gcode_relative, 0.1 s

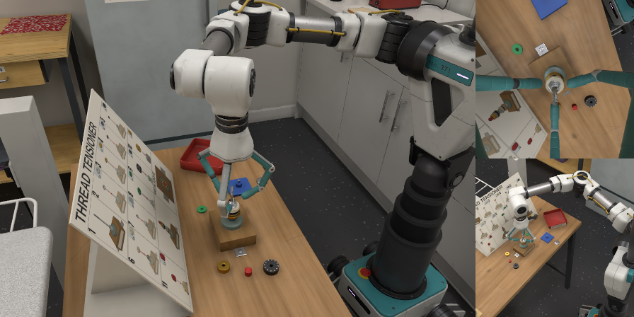R 604 -33 73, 0 0 -100, -37 93 0, 42, tips 0 -27 167, 24 14 167, -24 14 167. Camera 867 518 640, -36 -73 -58, -90 44 1

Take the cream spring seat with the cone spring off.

G91 G1 X-0.6 Y0.4 Z-3.9 A0.0 B0.0 C0.0 S41.3
